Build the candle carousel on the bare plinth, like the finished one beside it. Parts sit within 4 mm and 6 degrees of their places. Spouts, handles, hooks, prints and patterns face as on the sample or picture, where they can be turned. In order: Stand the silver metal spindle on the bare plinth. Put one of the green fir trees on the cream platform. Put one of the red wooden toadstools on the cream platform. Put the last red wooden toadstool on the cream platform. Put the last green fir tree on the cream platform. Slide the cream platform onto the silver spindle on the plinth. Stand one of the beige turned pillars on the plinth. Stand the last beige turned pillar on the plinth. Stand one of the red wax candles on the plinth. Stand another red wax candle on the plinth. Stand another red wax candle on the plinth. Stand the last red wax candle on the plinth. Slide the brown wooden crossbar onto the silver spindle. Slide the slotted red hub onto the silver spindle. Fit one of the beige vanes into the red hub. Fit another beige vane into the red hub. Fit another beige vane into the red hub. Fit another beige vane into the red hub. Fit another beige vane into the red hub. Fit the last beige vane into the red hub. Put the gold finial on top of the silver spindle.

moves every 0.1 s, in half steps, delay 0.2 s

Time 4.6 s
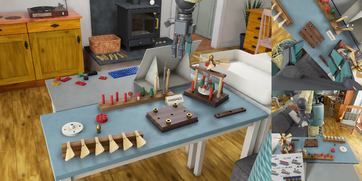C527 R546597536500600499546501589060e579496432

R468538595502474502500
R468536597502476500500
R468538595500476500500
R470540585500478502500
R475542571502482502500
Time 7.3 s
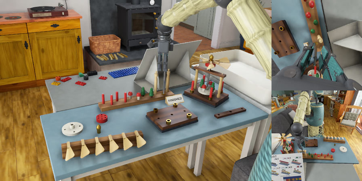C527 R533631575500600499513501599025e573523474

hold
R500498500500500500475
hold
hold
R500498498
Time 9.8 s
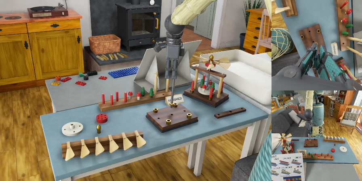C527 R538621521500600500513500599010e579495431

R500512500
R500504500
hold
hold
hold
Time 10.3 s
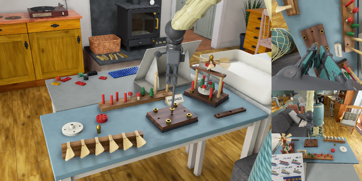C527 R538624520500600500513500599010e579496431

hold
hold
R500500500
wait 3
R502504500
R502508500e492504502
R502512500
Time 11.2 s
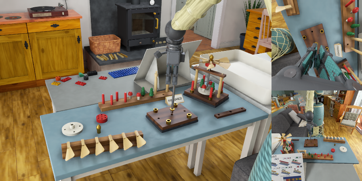C527 R538624520500600500513500599010e579496432

R500512498
R500514498
R500514500
R500514500
R500514500
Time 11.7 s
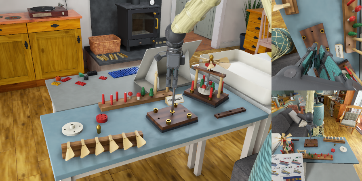C527 R538628520500600500513500599010e577497433

hold
hold
hold
R500502498500500500512
hold
R500500500
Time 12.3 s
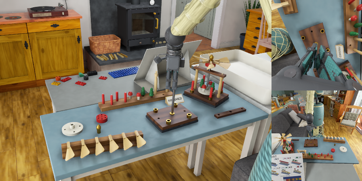C527 R538630520500600500513500599010e577498434

hold
R500492500
R500480500
R500456498
R500428498e515482464
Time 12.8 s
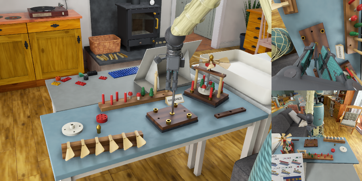C527 R538629520500600500513500599022e577497433

R495412505500502500500
R487410517500506500500
R475448536500510500510
R462508560500516500500
R451552576500522498500e435552568
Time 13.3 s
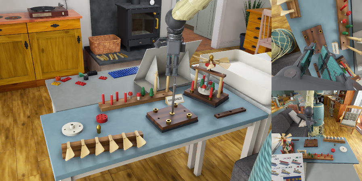C527 R536609523500600500516500599023e580494428

R448568581500524498500e430562573
R450566577500522500500e438564573
R453562576500522502500e444568570
R451564576502522502500
R450566577502522502500
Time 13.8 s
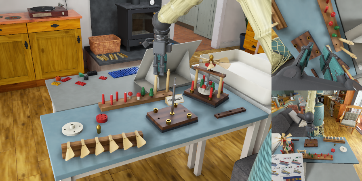C527 R523622543501600499535501594032e563511447

R450564577502522502500
R452564578502524502500
R454564572502522500500
R459564563502518500500
R471556543502514502500
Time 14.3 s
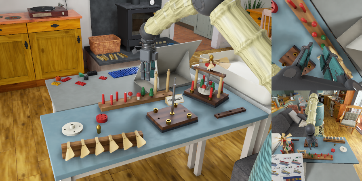C527 R510639564501600499555500584032e551533466

R486544521e486538520
R497526505e489518507
R500510498
hold
hold
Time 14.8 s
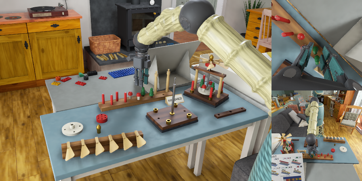C527 R505651572501600500561500579032e547543471

hold
R500508498
R502518498
R502532500
R500538500
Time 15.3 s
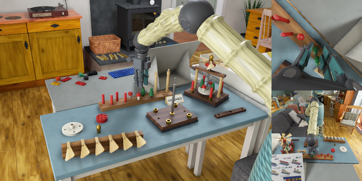C527 R505653572500600500561500579032e547544472

R500534500
R500522500
hold
hold
R500500498500500500468
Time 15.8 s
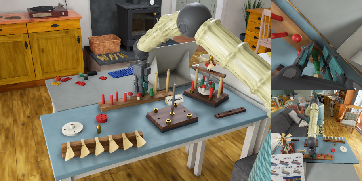C527 R505660572500600500561500579032e546547474

hold
hold
R500498500
hold
hold
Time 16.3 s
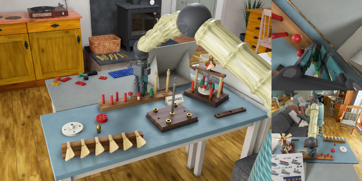C527 R505661572500600500561500579018e546547474

R500486500
R500468500
R500440498
R497416495
R486404485500494500500e506462472
R469410472500486500500e500464465
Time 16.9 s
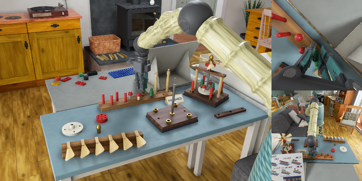C527 R505651572500600500561500579018e548541471

R446442451500478500500e489472461
R430474436498472500500e479484460
R423500429500468498500e473496461
R420514428500466500500e474500465
R420520428500466500500
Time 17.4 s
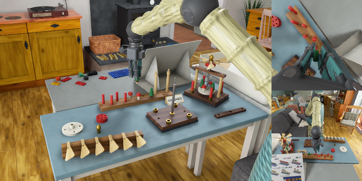C527 R492635560500600500545500589018e545535460

R420518428498468500500
R418518426498468500500
R420520428500466500500
R420520426500466502500e468514468
R420518428498468502500e468516468
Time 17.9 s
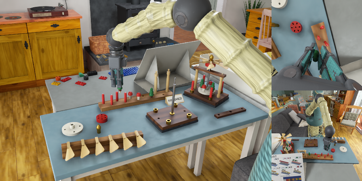C527 R470640540501600500515500599018e537537451

R420518428500468500500
R422520427500466500500
R422520427500466500500
R420518428498468502500
R420518428498468502500
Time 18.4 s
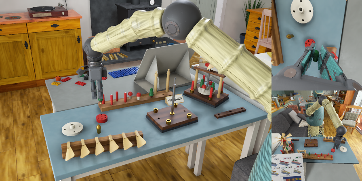C527 R448646520501600500482500598018e528543443

R420518428500466500500
R422520427500466500500e474540492
R423520429500468500500e476542495
R431524438498472500500e474546495
R441526448498476502500e481540506
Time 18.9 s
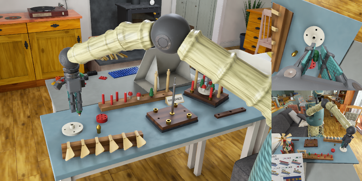C527 R424652498501600500449500586018e520554439

R466528469500486502500e492526512
R490526490500496502500e495516507
R500516498
hold
hold
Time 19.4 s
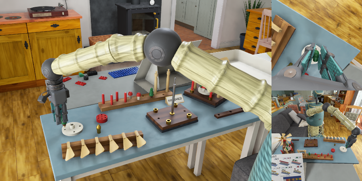C527 R416658490500600500440500580018e517561440

R500500500
hold
hold
R502504500
R502508502
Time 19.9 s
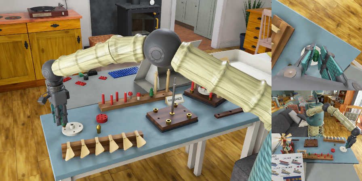C527 R415659490500600500440500580018e517561440

R502512502
R500514500
R500518498
R500522498
R500530500
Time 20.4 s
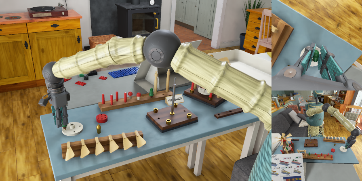C527 R416661490500600500440500580018e517562441

R500536500
R500534500
R500530500498498500500
hold
hold
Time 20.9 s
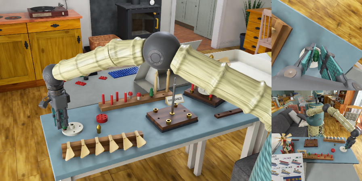C527 R416663490500600501440499580018e516563441

R500514500
R500504500498500500511
R500502500
hold
hold
R500494500
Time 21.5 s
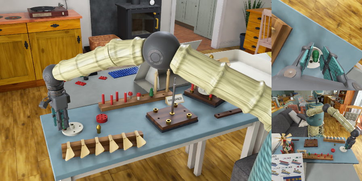C527 R416664490500600500440500580029e517563441

R500486500
R502472502
R514452509
R530442522500502500500
R552452542500504500500
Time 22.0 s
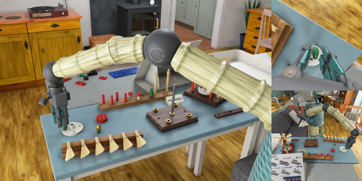C527 R417658491500600500440500580029e519559441

R572476558500506498507
R580488566500508498500
R582490566500508500500e541454528
R582490564500506500500e541458528
R582490564500506498500e541466530
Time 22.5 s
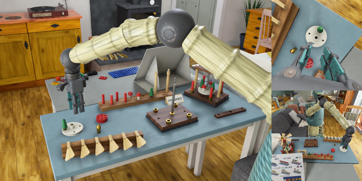C527 R436650507500600500444500583036e529545448

R582492566500508498500e542470532
R582494566500508500500e542472532
R582490564500506500500
R582490564500506498500
R582490564500506498500
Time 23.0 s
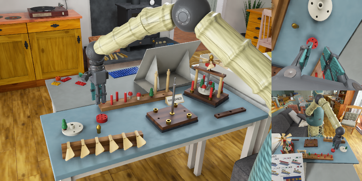C527 R459648525500600500450500587036e542536457

R582492564500508500500
R582492566502508500500
R580490566502506500500e539486528
R580492564500506498500
R582492564500508498500
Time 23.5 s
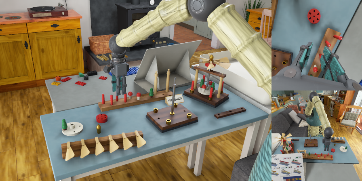C527 R481645543500600500456500590036e554530466

R582494566500508500500
R577500561500506500500
R562526548502504500500
R542548534502504500500
R520548516
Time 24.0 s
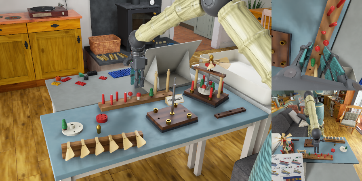C527 R502647559500600500461500592036e566530476

R507532505
R502514498
hold
hold
hold
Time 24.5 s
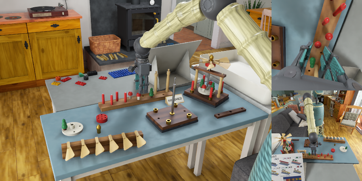C527 R505654562500600500462500593036e566533479

R500506498e491504498
R500514498
R498524500
R500528500
R500524500
R500516498
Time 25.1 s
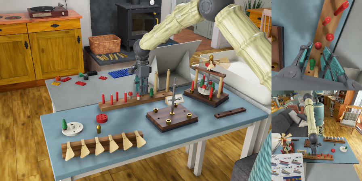C527 R505658562500600500462500593036e564536480

R500508498
hold
hold
R500498500500500500464
hold
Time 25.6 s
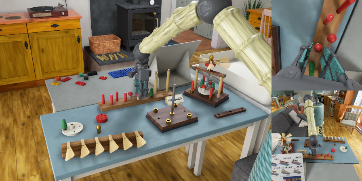C527 R505662562500600500462500593036e564537481

hold
hold
hold
hold
hold
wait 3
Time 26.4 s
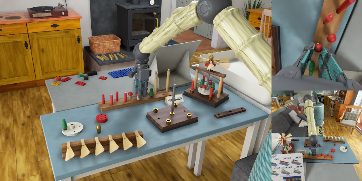C527 R505662562500600500462500593022e564537481

R500486498
R500470498
R497444497500498500500
R490424494500496500500
R471418480500490498500
R449430464500482498500
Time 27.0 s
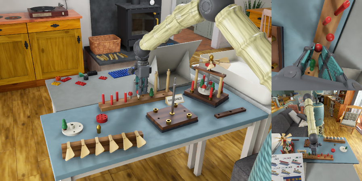C527 R504651561500600500461500592022e566532478

R428462453500474500500e475490471
R418492446500470500500e464506477
R413512441498468500500e459516482
R413518441498468500500
R411516442500468502500
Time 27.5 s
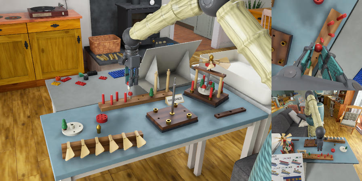C527 R487642550501600500442500582022e559530471

R413518441500468502500
R411518442500468502500
R414518443500468500500
R413516441500468500500
R413516441498468500500
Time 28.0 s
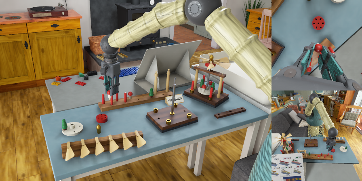C527 R463647534500600500420500560022e547538466

R411518442498468502500
R414520443500470502500
R413518441500468502500e448550477
R416516443500468500500e449554474
R423522448500472500500e454556479
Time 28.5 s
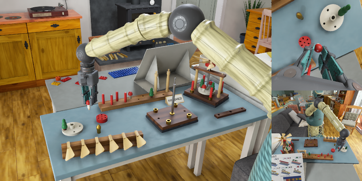C527 R439652518500600500406501533022e534551461

R437528459500478502500e464552485
R466528477498488502500e478536493
R490524492e489518498
R500512500e497506503
R500506500e500502502
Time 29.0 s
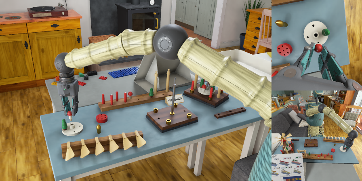C527 R423658507501600499401501514022e525562458

hold
hold
hold
R502504500
R500508500
R500512500
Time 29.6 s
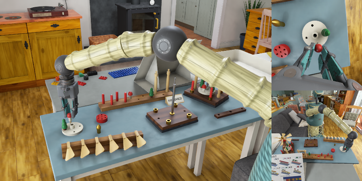C527 R423660507500600499401500514022e525563458

R500514498
R500518498
R500520500
R500524500
R500526500
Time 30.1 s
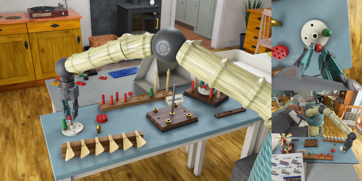C527 R423664507500600499401500514022e524565459

R500526500502498500500
hold
hold
R500514500
R500504500500500498511
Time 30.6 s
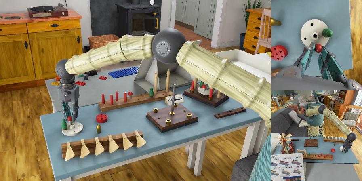C527 R423664507500600499401500513022e524565459

R500502500
hold
hold
R500494500
R500484500
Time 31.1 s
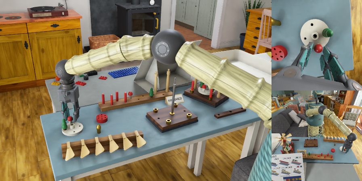C527 R423665507500600499401501513034e524565459

R502470502
R517450513502504500500
R534438525500508500503
R557450545500514502500
R575474561500518500500
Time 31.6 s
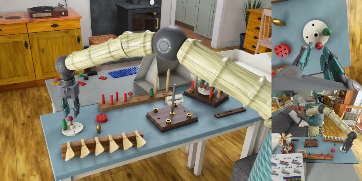C527 R425657509501600500401501515034e528558459

R585486567500520500500
R585486569500520500500
R585484567500518498500
R585486567500518498500
R585486569500520500500e544470525
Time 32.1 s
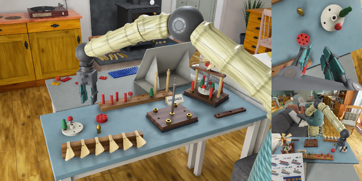C527 R446649526500600500405500532037e542545468

R585486567500520500500
R584484565502520500500
R585488567502520498500
R585488569500518498500
R582494566500518500500
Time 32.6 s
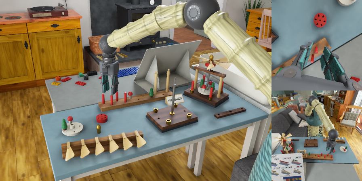C527 R470646545499600500413500549037e555538475

R567520553500516500500
R548544539502512498500
R523548520502506498500
R508534507
R502514498
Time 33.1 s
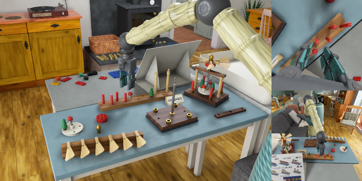C527 R488651560500600500421500561037e562540483

hold
hold
R500500500
hold
R500506500
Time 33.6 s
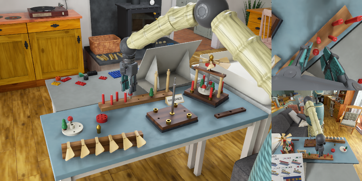C527 R488654560500600500421500561037e562541483

R498512498
R498524498
R500530498
R502528500
R500518500
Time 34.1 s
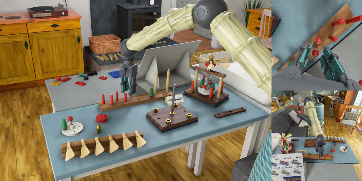C527 R488659560500600500421500561037e561543484

hold
R500500498
R500498498500500500463
hold
hold
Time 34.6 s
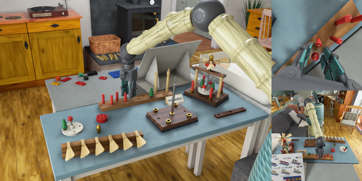C527 R488662560500600500421500561037e561544485

hold
hold
hold
R500486500
R500470500
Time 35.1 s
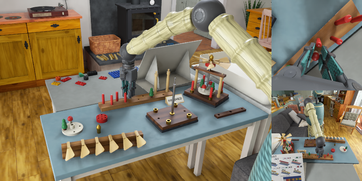C527 R488662560500600500421500561022e561544485

R500442498e507474484
R499420496500498500500e511464477
R490406484500494500500
R477410468500488500500
R457440446500478500500
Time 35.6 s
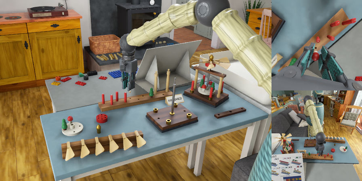C527 R487645559500600500420500560022e563537480

R443476427500472498500
R436506416500468498500
R436520416500466500500
R437524418498466500500
R437524418498468500500e467504472
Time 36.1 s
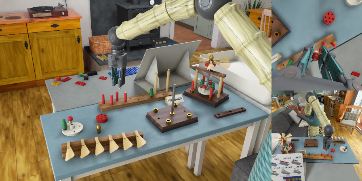C527 R472639539501600501407500536022e559532472

R436524416500468502500e465504471
R436522416500466502500e467508472
R436522416500466500500
R436524416498468500500
R436524416498468500500
